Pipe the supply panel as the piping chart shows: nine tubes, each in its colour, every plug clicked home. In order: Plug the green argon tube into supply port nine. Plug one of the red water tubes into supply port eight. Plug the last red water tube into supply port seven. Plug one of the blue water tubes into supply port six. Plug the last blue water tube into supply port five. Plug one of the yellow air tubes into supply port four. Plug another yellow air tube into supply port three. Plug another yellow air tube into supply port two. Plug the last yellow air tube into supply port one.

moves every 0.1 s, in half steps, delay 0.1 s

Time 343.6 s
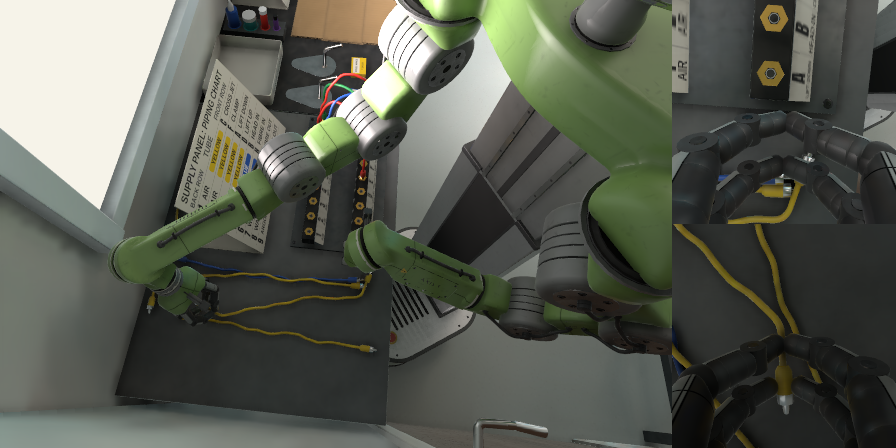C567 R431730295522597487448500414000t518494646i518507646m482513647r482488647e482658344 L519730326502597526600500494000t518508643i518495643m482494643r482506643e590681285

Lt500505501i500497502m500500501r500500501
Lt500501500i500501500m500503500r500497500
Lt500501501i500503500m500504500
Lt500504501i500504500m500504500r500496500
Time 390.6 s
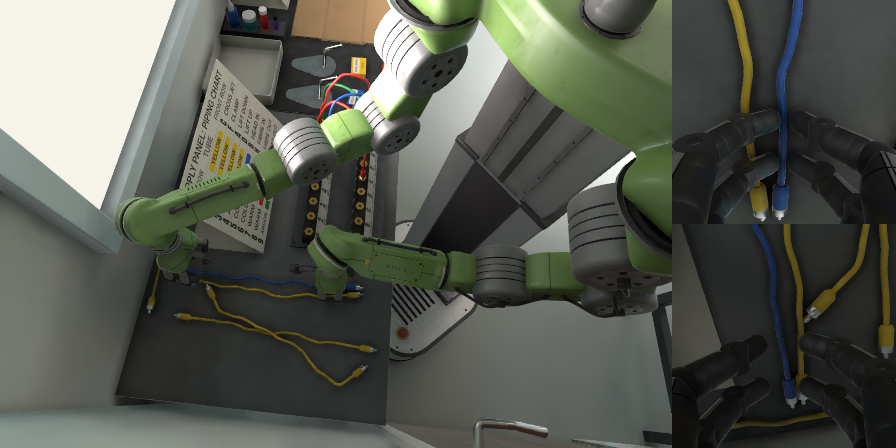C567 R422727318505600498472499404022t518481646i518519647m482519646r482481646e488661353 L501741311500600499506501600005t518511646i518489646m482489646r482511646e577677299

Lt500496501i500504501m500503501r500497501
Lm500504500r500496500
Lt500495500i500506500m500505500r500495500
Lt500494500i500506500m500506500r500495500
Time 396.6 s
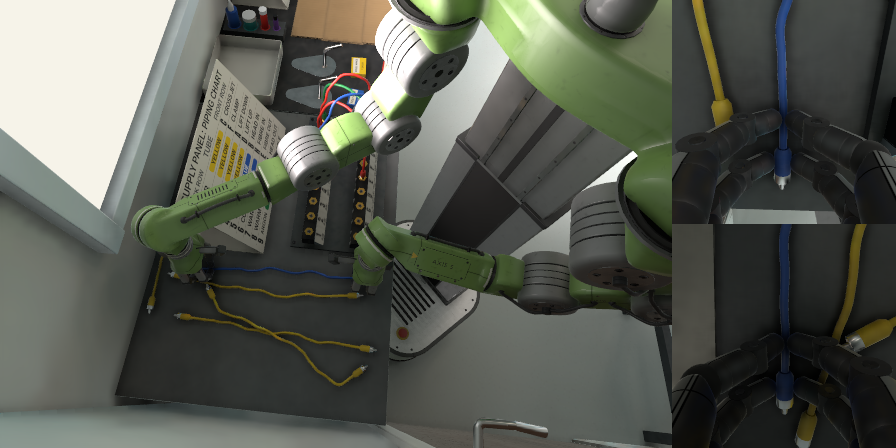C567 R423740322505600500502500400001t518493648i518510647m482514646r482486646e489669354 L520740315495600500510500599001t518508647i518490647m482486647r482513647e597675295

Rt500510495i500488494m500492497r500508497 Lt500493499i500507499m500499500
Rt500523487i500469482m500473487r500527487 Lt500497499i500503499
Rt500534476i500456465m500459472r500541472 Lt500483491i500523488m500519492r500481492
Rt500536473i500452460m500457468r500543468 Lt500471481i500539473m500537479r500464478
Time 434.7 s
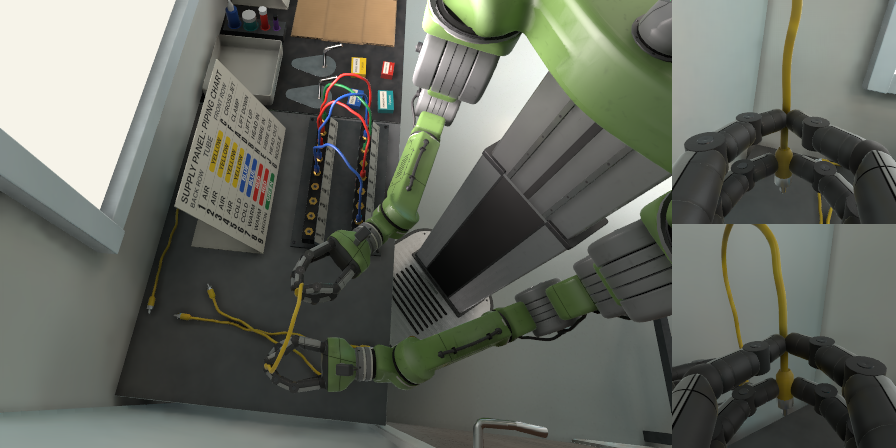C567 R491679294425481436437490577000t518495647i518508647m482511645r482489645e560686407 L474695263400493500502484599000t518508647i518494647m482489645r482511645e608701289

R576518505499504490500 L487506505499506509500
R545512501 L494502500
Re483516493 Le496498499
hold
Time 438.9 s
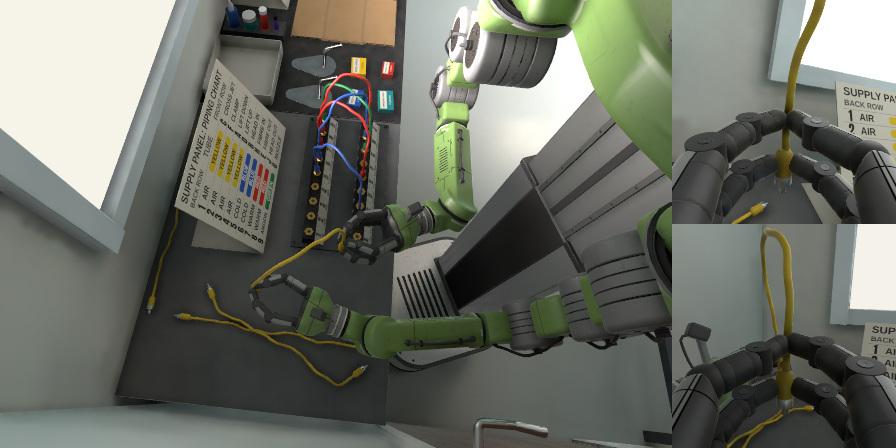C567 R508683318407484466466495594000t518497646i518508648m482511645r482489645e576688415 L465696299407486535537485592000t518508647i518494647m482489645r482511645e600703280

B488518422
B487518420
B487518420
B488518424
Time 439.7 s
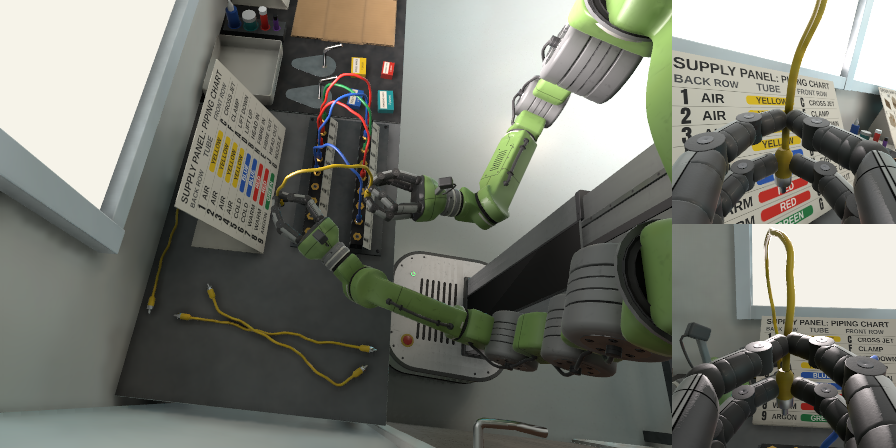C567 R522683346402484508509495599000t518497646i518508648m482511645r482489645e625688405 L475696347431486571572485568000t518508647i518494647m482489645r482511645e589703273

B495507468
B497504481
Li500546460
hold
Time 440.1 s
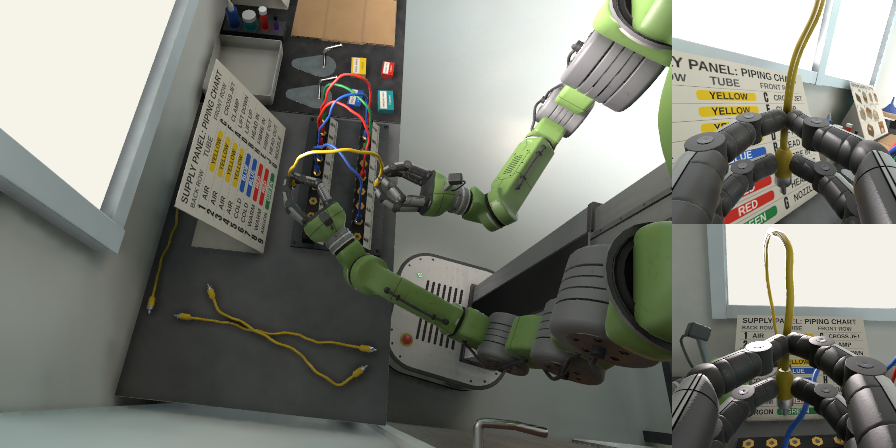C567 R527683351403484518519495598000t518497646i518508648m482511645r482489645e635688400 L480696357438486577578485560000t518508647i518494647m482489645r482511645e587703272

hold
hold
hold
R507512514 L507504505499510502500
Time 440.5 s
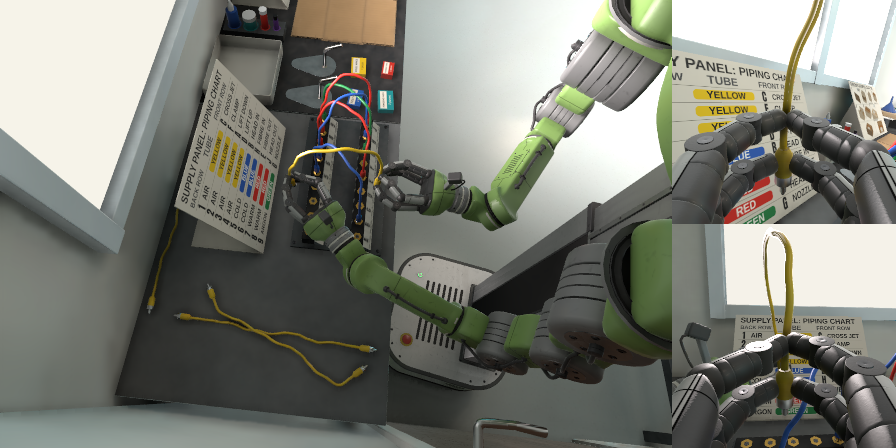C567 R527683351403484518519495598000t518497646i518508648m482511645r482489645e635688400 L480696357438486577578485560000t518508647i518494647m482489645r482511645e587703272

R511526530498498499500e532496513 L511512515496520505500e494498504
R512536539498496499500 L513518520493528506500e475500514
R511538541497496501500 L514518523493532506500e468500515
R508540540497498501500 L514520523493534506500e461500517
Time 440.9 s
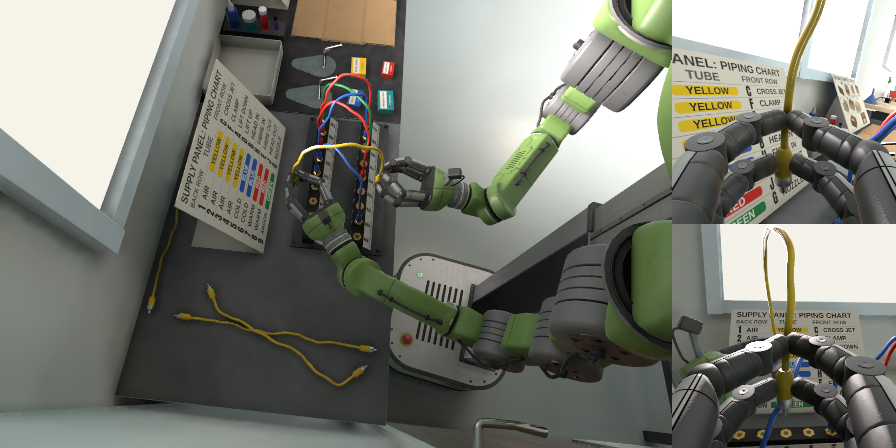C567 R528688356403485517518496598000t518497646i518508648m482511645r482489645e641687402 L482698360448486584585488551000t518508647i518494647m482489645r482511645e584703274

R503542536498498499500 L514520523493534506500e457498517
R497546529497498497500 L513522520493534506500e454498518
R490546524497496497500e520500478 L511522520493532506500e450498517
R485546520 L513526520493534506500
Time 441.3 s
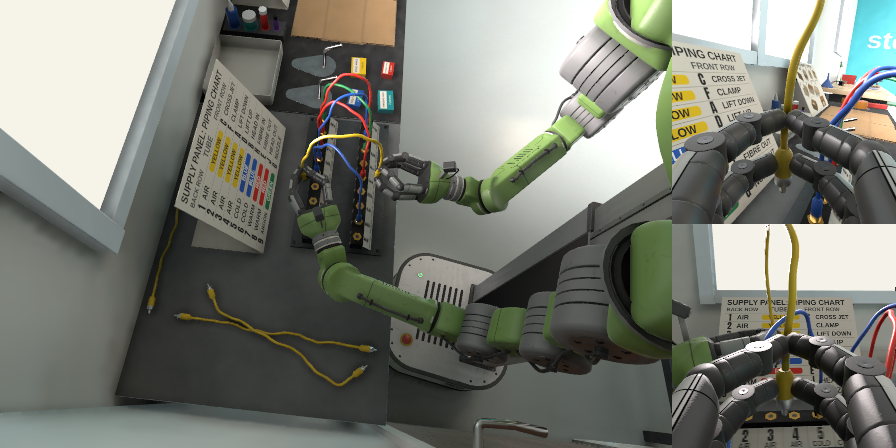C567 R529697364402485515516498599000t518498646i518508648m482511645r482489645e650686398 L485703365470488595596494529000t518508647i518494647m482489645r482511645e575702277

R483550521499494497500 L515528521491534505500
R481556520499494493500 L513536520491534505500
R483558517499496491500 L514542519493532506500
R486554514499496491500 L511540515494526504500
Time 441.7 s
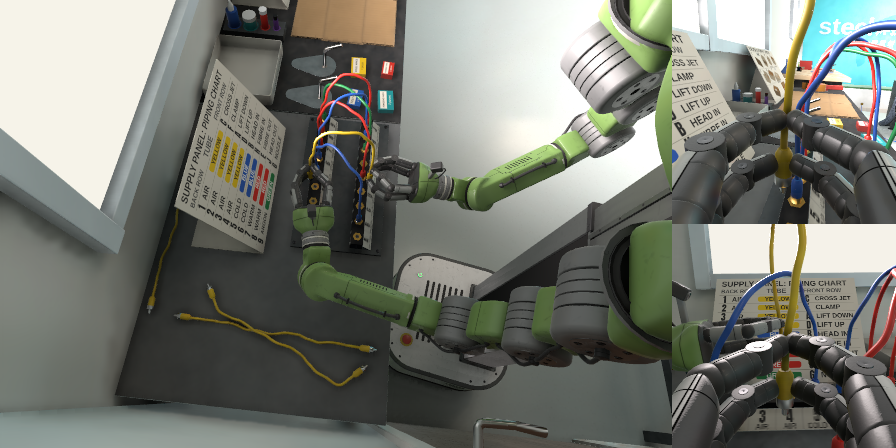C567 R525708368402488513513499599000t518498646i518508648m482511645r482489645e654688385 L489709370494493600600499506000t518508647i518495647m482489645r482511645e564701281

R492542510 L508532512495518502500
R497522503499498497500 L504516506
R500506500
R503498499
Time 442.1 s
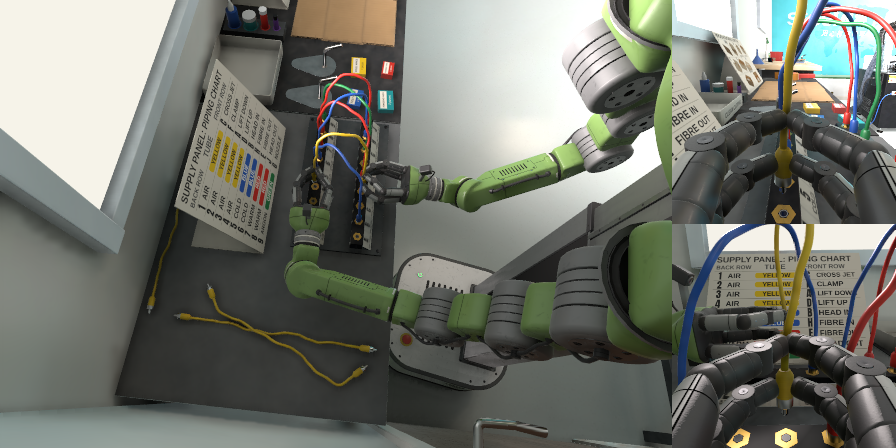C567 R523717370401492511511499599000t518498646i518508648m482511645r482489645e654691378 L491716372508495600600501492000t518508647i518495647m482489645r482511645e555699284

hold
hold
hold
hold
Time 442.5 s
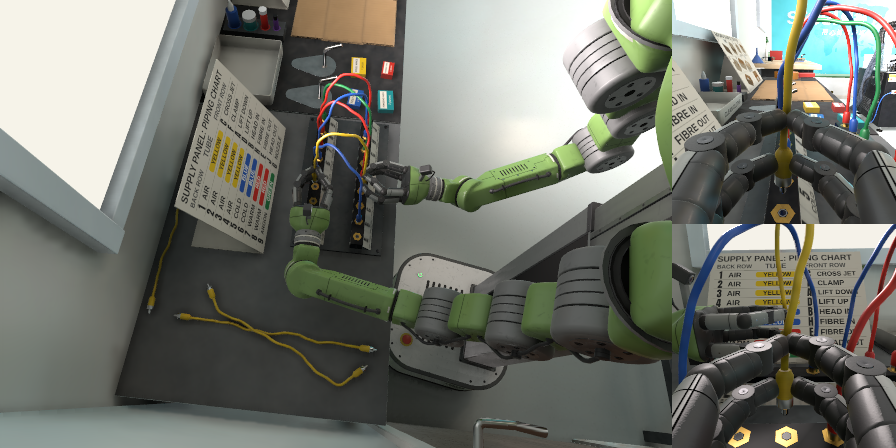C567 R523717370401492511511499599000t518498646i518508648m482511645r482489645e654691378 L491716372508496600600501492000t518508647i518495647m482489645r482511645e555699284

R503496499
R503496499
hold
hold
R500508500e493494495 L503508499e492486503
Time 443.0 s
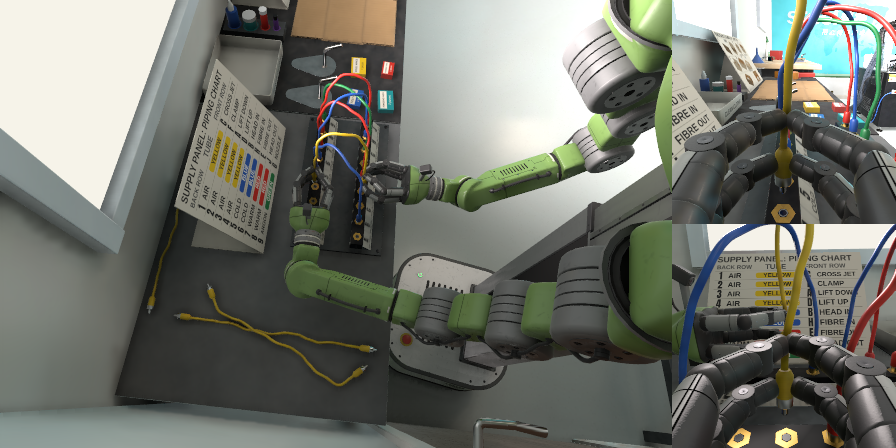C567 R523717370401492511511499599000t518498646i518508648m482511645r482489645e654690378 L491716372508496600600501492000t518508647i518495647m482489645r482511645e555699284

R498516499 L502516501501502503500
R498522499 L502520501
R499524502499500497500 L502522501
R499518502 L502516501
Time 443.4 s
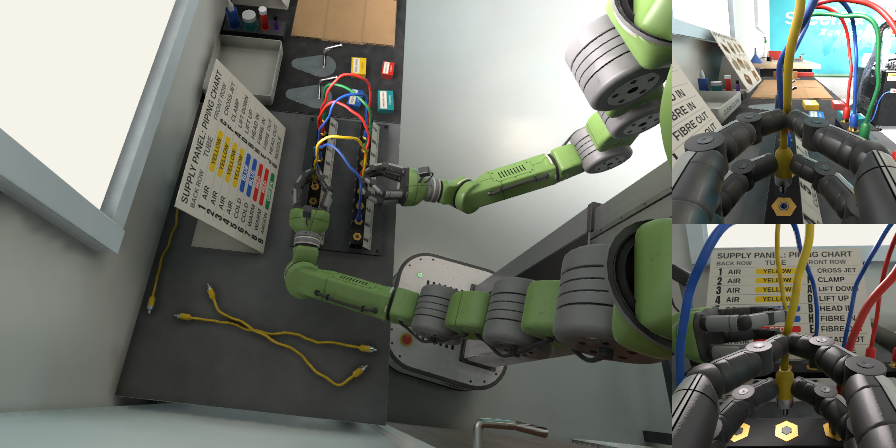C567 R522720371401492511511499599000t518498646i518508648m482511645r482489645e652690377 L491719372509495599600502491000t518508647i518495647m482489645r482511645e553697285

R501514498 L504514500
R503514499 L504514500
R503512499 L503512499
R503508499 L500506500
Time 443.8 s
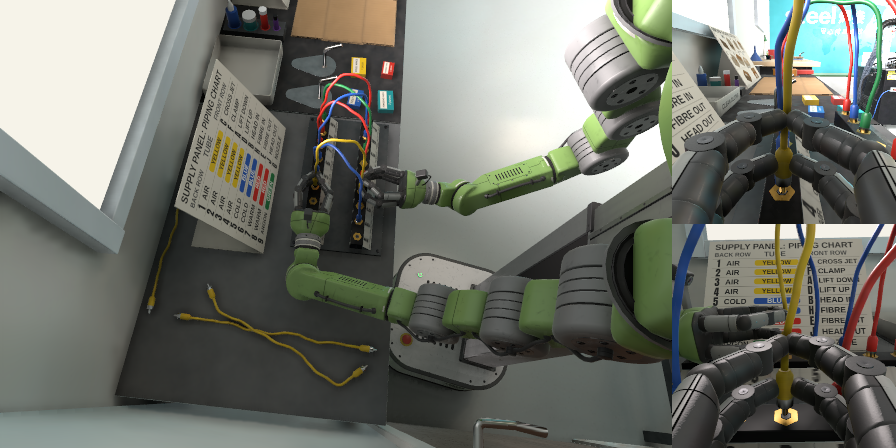C567 R522723371401493511511499599000t518498646i518508648m482511645r482489645e651691377 L491723373509495599600502491000t518508647i518495647m482489645r482511645e552696285

R503506499
hold
hold
R503508499 L501510498
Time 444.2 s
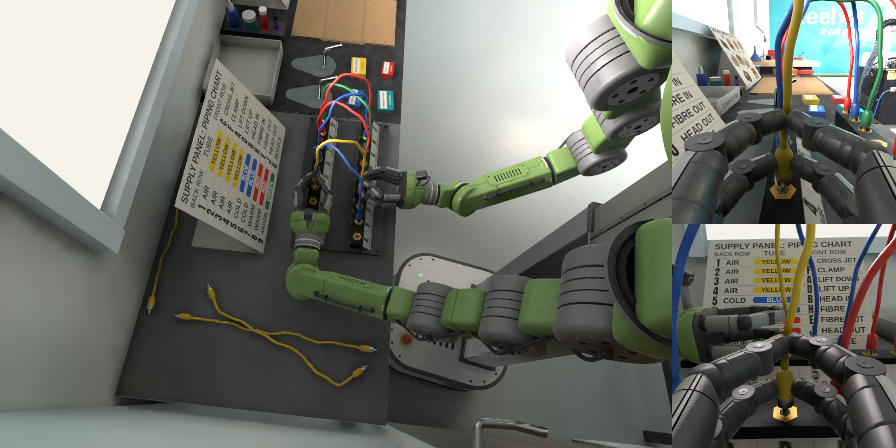C567 R522724371401492511511499599000t518498646i518508648m482511645r482489645e650692377 L491723373509495599600502491000t518508647i518495647m482489645r482511645e551696286

R501516498 L501516498
R501522498 L501522498
R502526501 L501526498
R502528501 L503528497
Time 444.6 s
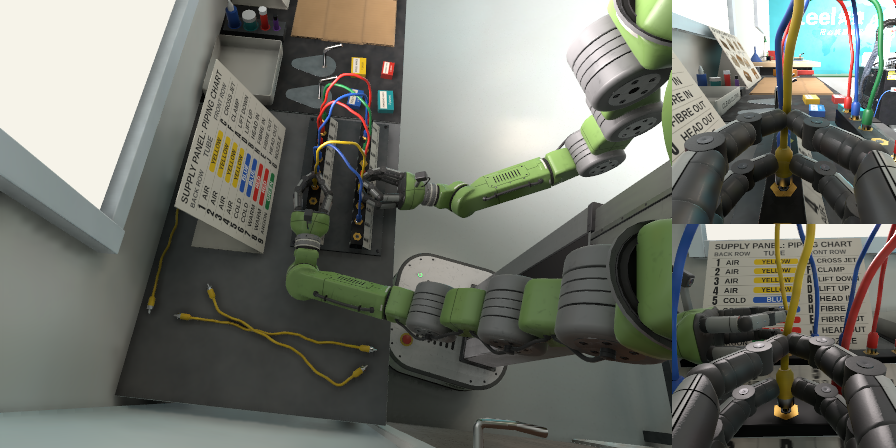C567 R522725371401492511511500599000t518498646i518508648m482512645r482489645e649692377 L491724373509494599600503491000t518508647i518495647m482489645r482511645e550696286

R500526500 L501530496
hold
L501526496
R497508501 L501516496
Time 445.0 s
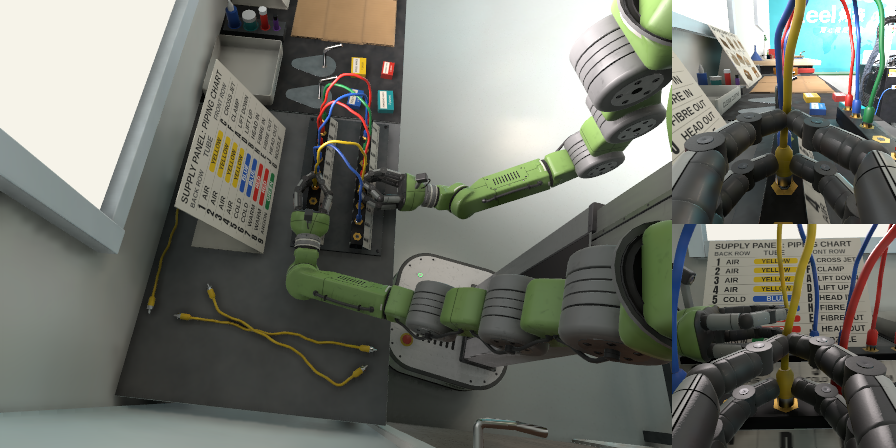C567 R522726371401491511511499599000t518498646i518508648m482512645r482489645e648693376 L491725373509495600600503491000t518508647i518495647m482489645r482511645e550695287

R499496502 L501504496
R498494499 L501502496
hold
L503502497
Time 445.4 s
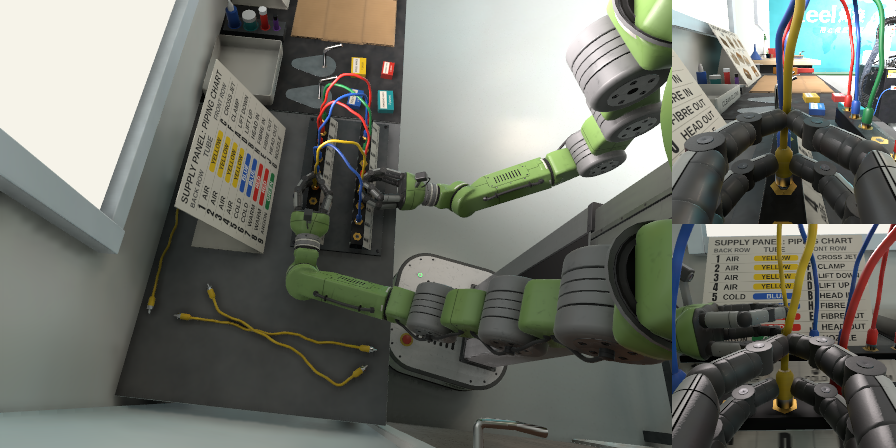C567 R522726371401493511511499599000t518498646i518508648m482511645r482489645e650692377 L491724373509495599600502491000t518508647i518495647m482489645r482511645e551696286

hold
hold
L501506498
L501510498
